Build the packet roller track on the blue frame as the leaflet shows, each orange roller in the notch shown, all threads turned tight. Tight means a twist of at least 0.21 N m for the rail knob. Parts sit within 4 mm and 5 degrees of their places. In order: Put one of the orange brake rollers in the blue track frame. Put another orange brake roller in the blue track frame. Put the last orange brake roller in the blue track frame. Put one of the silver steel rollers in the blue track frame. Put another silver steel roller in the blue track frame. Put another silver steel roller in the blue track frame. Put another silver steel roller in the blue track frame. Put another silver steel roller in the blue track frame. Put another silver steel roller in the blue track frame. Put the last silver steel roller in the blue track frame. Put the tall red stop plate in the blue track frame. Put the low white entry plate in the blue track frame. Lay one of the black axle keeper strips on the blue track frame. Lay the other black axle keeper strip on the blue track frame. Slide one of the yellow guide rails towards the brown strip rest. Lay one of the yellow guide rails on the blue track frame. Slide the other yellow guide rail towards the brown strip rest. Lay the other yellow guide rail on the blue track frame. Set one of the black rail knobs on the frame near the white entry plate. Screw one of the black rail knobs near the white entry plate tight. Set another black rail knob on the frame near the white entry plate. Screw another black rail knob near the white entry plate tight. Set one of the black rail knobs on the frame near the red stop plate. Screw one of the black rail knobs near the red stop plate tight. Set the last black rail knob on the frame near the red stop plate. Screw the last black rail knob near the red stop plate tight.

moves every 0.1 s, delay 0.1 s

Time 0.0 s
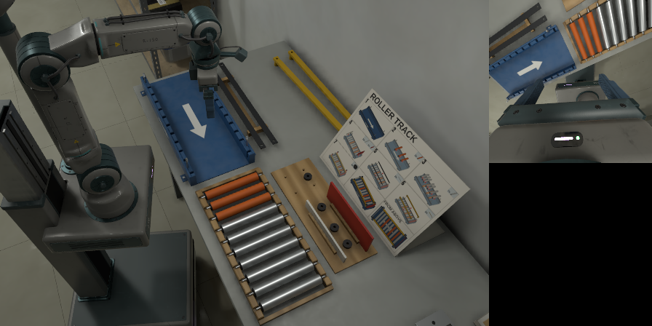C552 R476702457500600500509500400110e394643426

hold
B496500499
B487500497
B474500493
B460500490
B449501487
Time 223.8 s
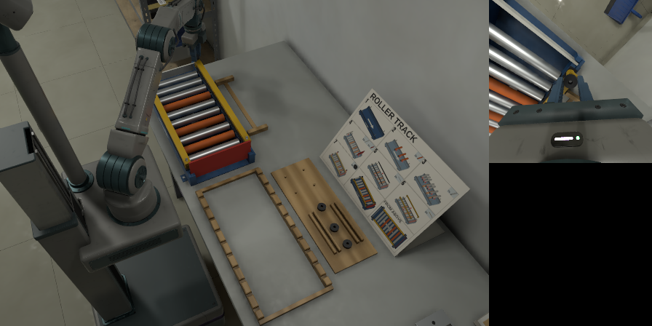C552 R451769586500600499545500589027e434688502

R500500500500557500500
R500500500500556499500
R500500500500556500500
R500500500500556500500
R501500500500556500500
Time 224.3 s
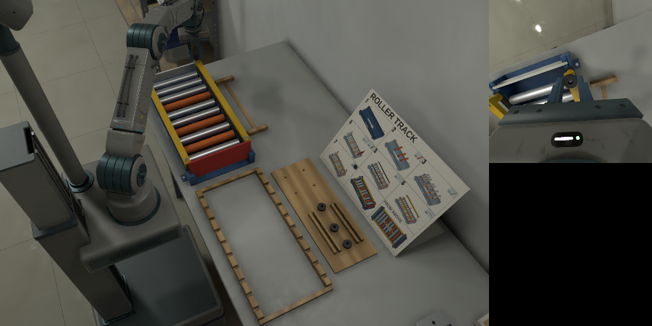C552 R451769586500600500600500501027e427687504

R501500500500556500500
R501500500500557500500
R500500500500557500500
R500500500500556500500
R500500500500556500500e487505504
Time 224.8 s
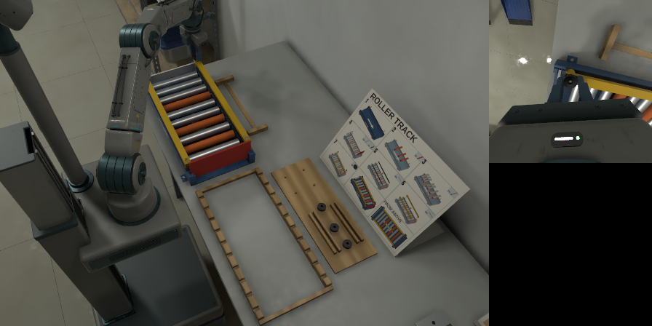C552 R451768586500600500563500422027e423688505

R501500500500556500500
R501500500500557500500
R501500500500557500500
R501500500500556499500
R501500500499556499500
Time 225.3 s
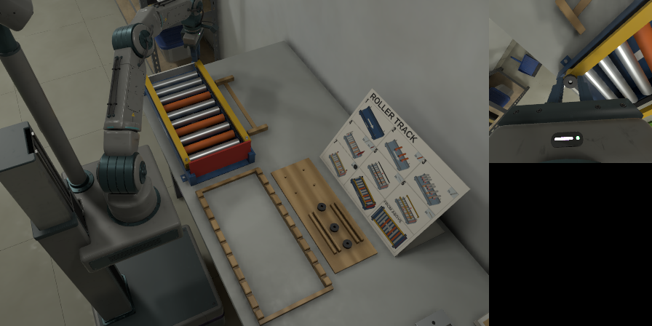C552 R451768586500600500469500405027e417690506

R501499500500556500500
R500499500500556500500
R500499500500557500500e489507504
R500499499500557500500
R500499499500553500500
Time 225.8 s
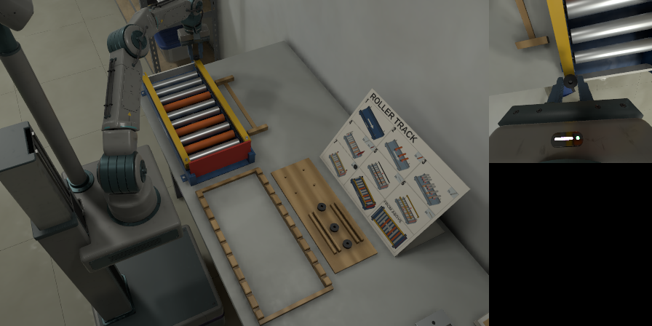C552 R451768586501600499403500474027e413693508

R500499499500534499500
hold
R501499499500502500500
hold
hold
R500499500500478500510
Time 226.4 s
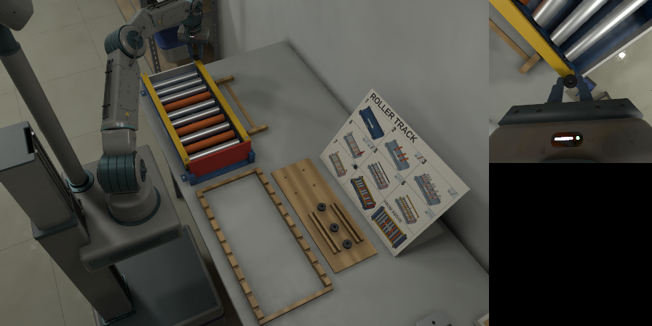C552 R451768586501600500401501514027e410695509

R500499500500455500507
R500499500500443500500
R500500499500442500500
R500500500500442500500e507496498
R500500499500443500500
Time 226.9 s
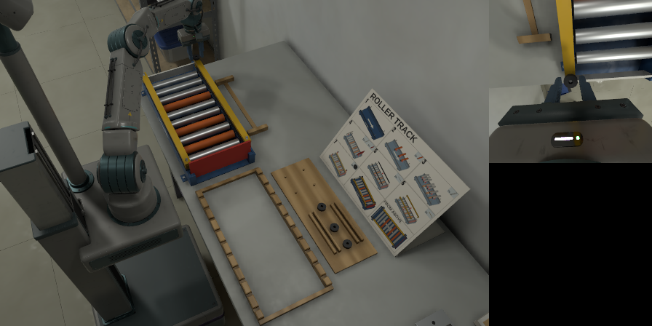C552 R451768586501600500416501446034e414692508

R500500500500443500500
R500499500500443500500
R501499500500442500500
R500500500500442500500
R500500499500443500500
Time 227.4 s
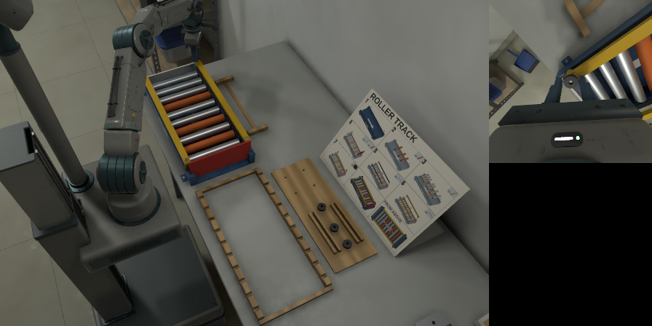C552 R451768586501600500501500400034e418690506

R500499500500443500500
R500499500500443500500
R500500500500442500500
R500500499500443500500e508498498
R500500500500443500500
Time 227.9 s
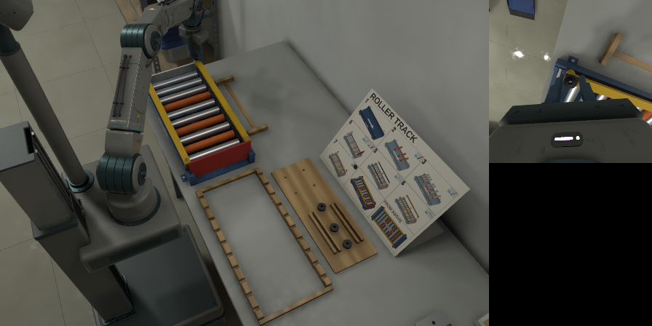C552 R451768586501600500585500448034e424688504

R500500500500443500500
R500500500500442500500
R500499499500442500500
R500499500500450500485
R500500500500488500500
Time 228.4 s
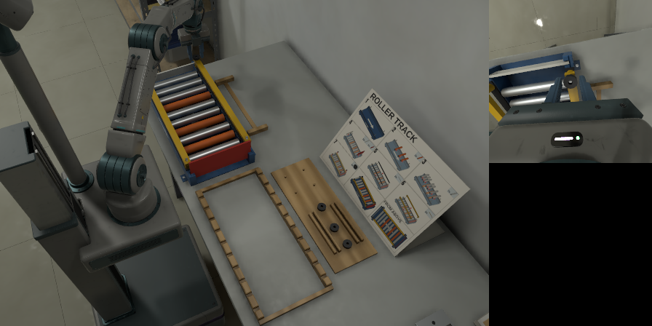C552 R451768586500600500584500553034e431687503

R501500500500529499500
R500500500500553499500
R500500500500558500500
R500500500500558500500
R500500500500558500500e486502504
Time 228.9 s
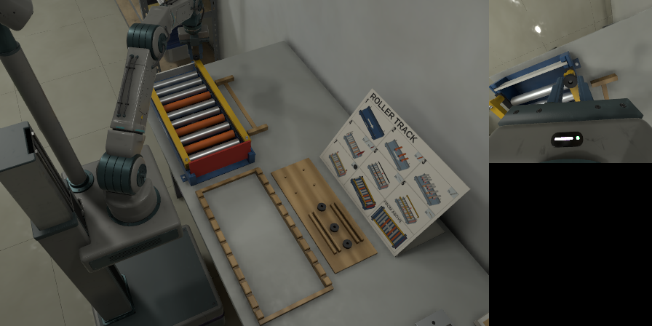C552 R451768586501600500600499508027e428688504

R500500500500558500500
R500500500500557500500
R500500500500557500500
R500500500500558500500
R500500500500558500500
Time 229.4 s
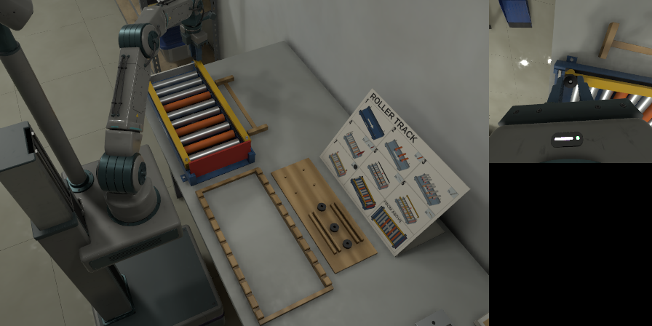C552 R451768586500600500559499419027e422689505

R500500500500557500500
R500500500500557499500
R500500500500558499500e486506504
R500500500500558500500
R500500500500488500500
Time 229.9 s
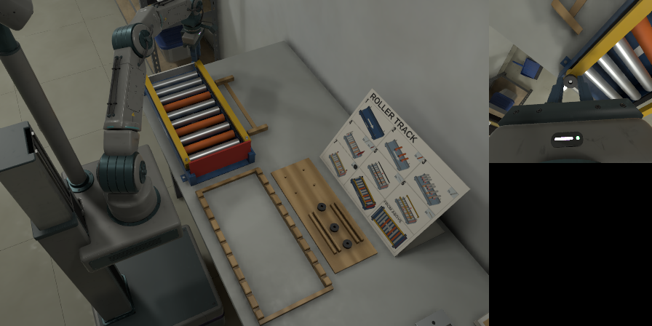C552 R451768586501600499463500407027e416691507

hold
hold
hold
hold
R501500500500510500500
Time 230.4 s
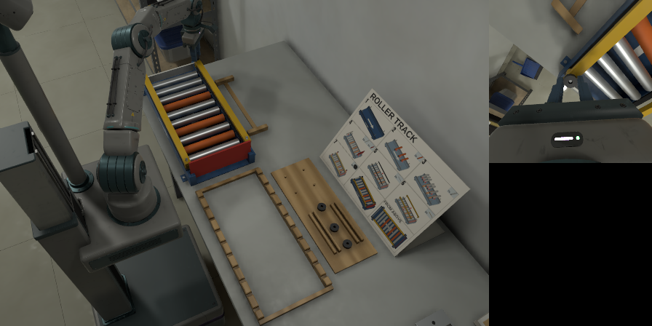C552 R451768586501600499473500404027e417691507

R501500500501520500500
R501500500501525500500
R500500500500523500490
R500500500500515500500
hold
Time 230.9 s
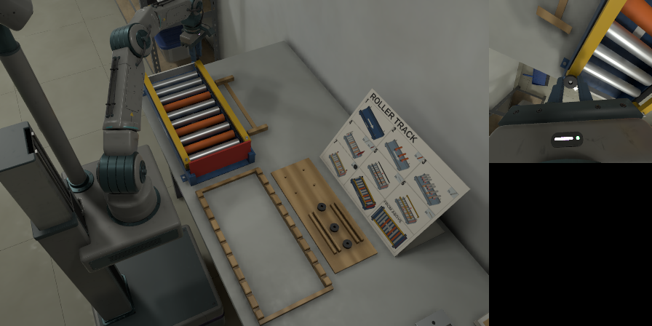C552 R451768586501600500446500416026e415691507

hold
hold
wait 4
R500500500500509500500
R500500500500519500500
R500500500500525500500
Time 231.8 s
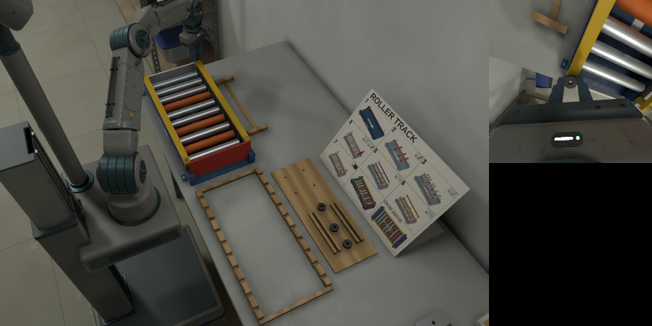C552 R451768586501600500438500421025e415691507

R500500500500524500500
R500500500500516500500
hold
hold
hold
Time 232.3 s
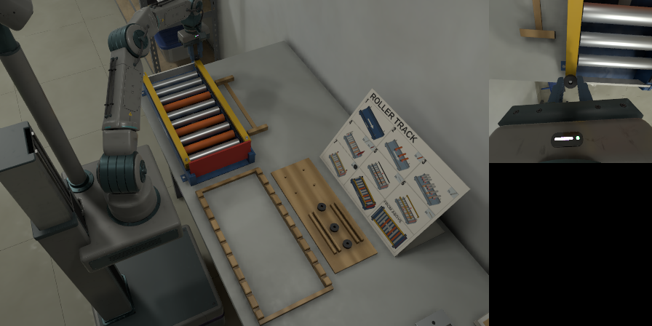C552 R451768586501600499418500443025e414692508

R500500500500505500500
R500500500500510500500
R500500500501513500500
R500500500501513500500
R500500500500509500500
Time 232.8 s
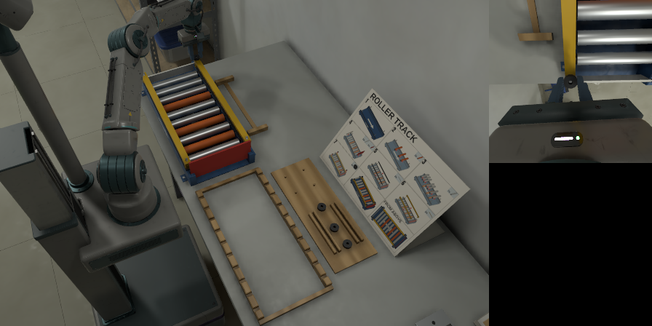C552 R451768586501600500412501452025e413692508

hold
hold
R500500500500502500510
R500500500500502500508
hold
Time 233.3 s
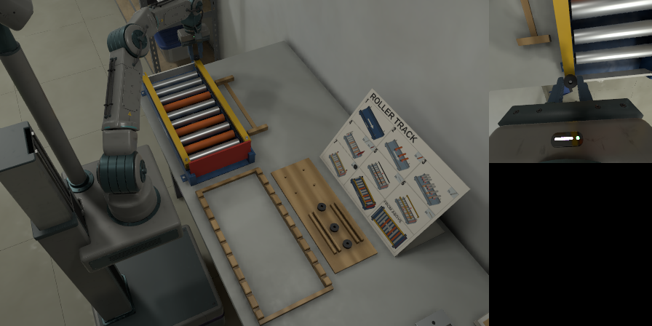C552 R451768586501600500409501459035e413692508

hold
R501499500
R501493500
R501485498500499500500
R506481491500496500500
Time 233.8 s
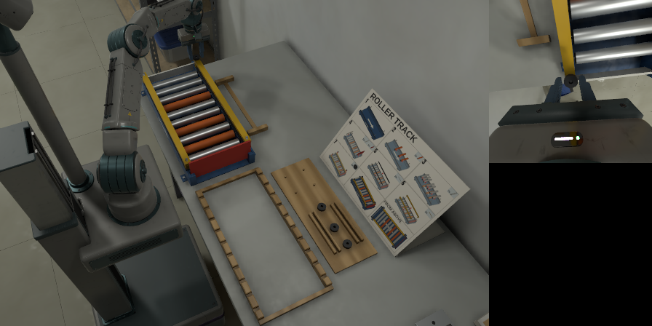C552 R451767586501600499408501460033e413692508

R512483483500493500500
R521489471500488500500
R528494461500484500500
R533498454500481500500
R534499452500480500500
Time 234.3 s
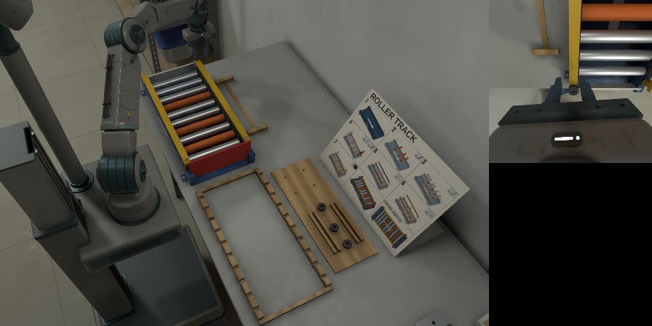C552 R459761575501600500416501446033e415682501

R535499452500480500500
R534499452500480500500e514478478
R535500452499480500500
R535500452499480500500
R535499452500480500500
